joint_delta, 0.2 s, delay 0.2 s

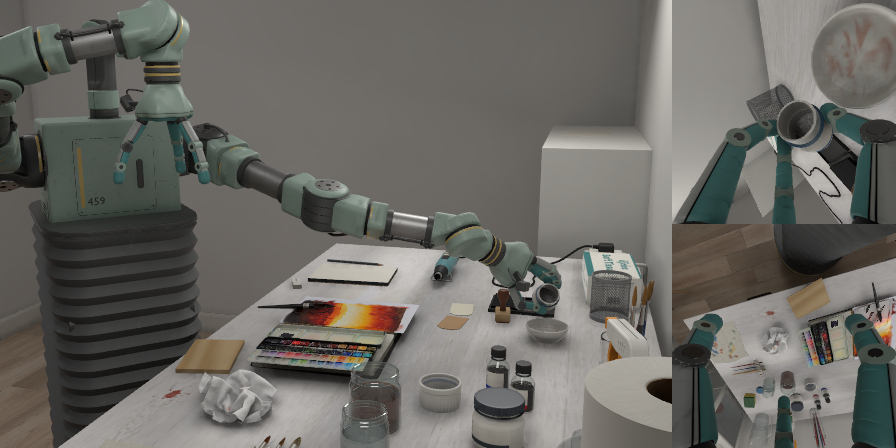R joints 120 7 -88 80 -105 125 122, 452 27 373, 0 0 -100, 0 100 0, 142, tips 0 -82 147, 71 41 147, -71 41 147. L joints 75 19 90 36 52 37 -129, 582 773 97, 15 84 -52, 7 -53 -84, 34, tips 0 53 147, 9 -4 147, -10 -6 147. Torso joints 287. Camera 1709 -286 552, -87 44 -21, 45 89 -1

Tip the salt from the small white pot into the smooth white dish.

L496517485449451507403485t500489499i500502500m501510497
